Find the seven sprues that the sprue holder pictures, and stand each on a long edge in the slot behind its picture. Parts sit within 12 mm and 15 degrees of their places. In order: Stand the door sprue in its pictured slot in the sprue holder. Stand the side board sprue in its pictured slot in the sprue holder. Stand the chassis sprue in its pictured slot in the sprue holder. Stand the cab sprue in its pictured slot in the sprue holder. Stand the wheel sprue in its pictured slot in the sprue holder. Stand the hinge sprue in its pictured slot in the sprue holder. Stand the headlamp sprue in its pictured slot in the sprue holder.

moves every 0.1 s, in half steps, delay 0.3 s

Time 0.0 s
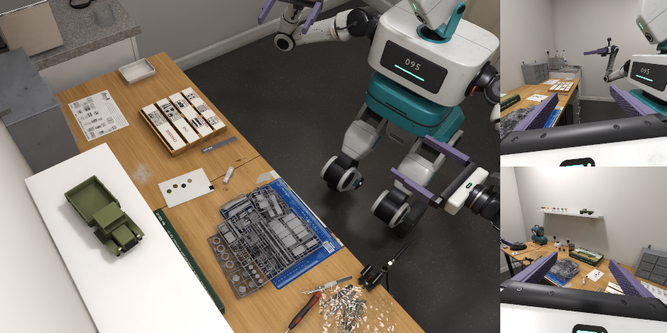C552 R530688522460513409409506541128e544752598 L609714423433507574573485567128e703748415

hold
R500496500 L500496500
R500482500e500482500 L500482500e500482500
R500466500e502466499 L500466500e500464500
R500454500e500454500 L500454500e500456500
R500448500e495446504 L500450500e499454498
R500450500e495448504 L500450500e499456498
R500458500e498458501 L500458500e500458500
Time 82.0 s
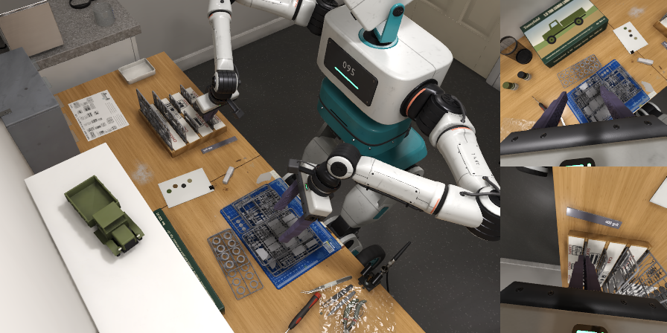C552 R473767504475590536419500442003e487674548 L527739386458590496491500600082e624679358

R497512503488500492500
hold
hold
hold
R500500500500500500521
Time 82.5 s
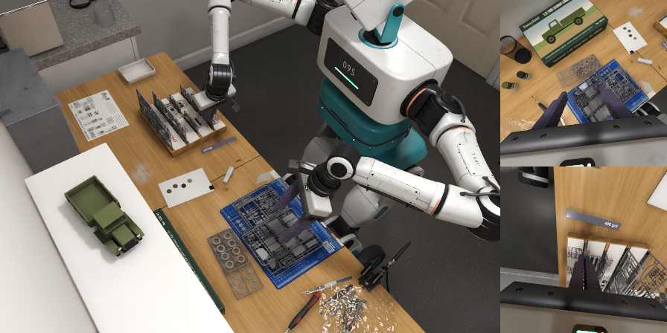C552 R472769505480594527419499442003e488676555 L527739386458591497491499600082e624679358

hold
hold
hold
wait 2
R500496500
R500486500
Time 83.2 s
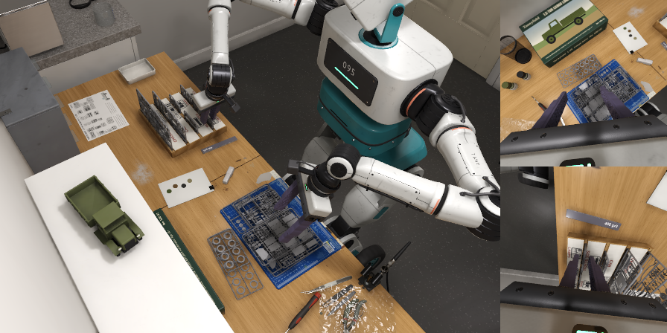C552 R473769505480594527419500442024e488676556 L527739386458591497491499600082e624679358

R501470502
R503452501
R510438507
R523434512e514468522
R537434518
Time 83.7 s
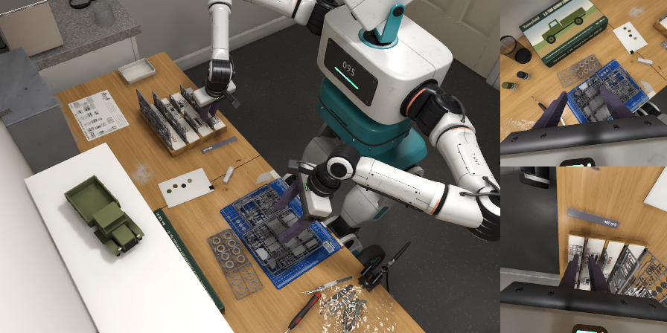C552 R473765505480594527419499442024e489674557 L527739386458591497491499600082e624679358

R546440523
R546448525
R544452524
R535462519
R523476512
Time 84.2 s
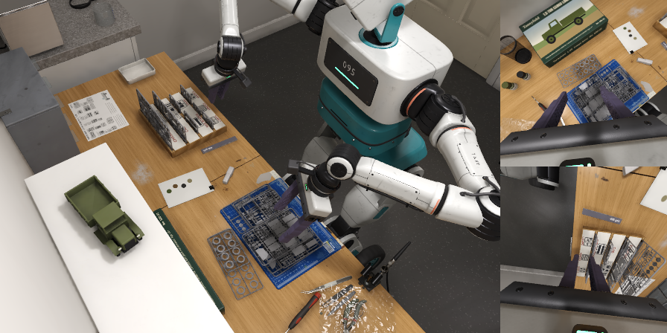C552 R481747509480594526419499442024e493667564 L527739386458591497491499600082e624679358

R511488506
hold
hold
hold
hold
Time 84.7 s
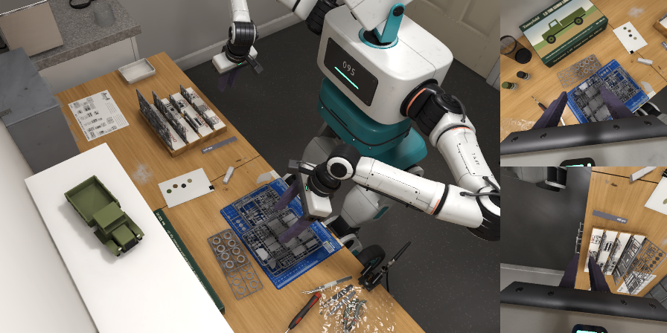C552 R488740513480594527419499442024e496665569 L527739386458591497491499600082e624679358

hold
hold
hold
hold
hold
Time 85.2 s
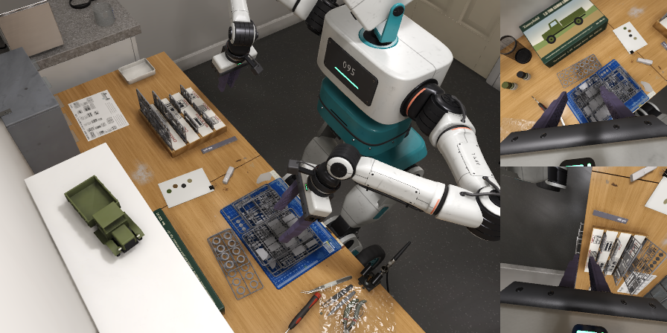C552 R488740513480594527419500442024e496665569 L527739386458591497491499600082e624679358

hold
hold
hold
hold
hold
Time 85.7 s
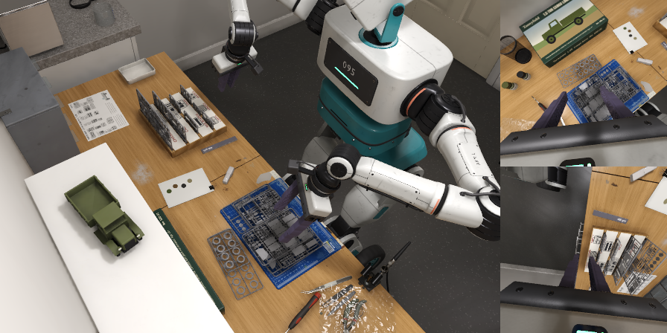C552 R488740513480594527419500442024e496665569 L527739386458591497491499600082e624679358

done
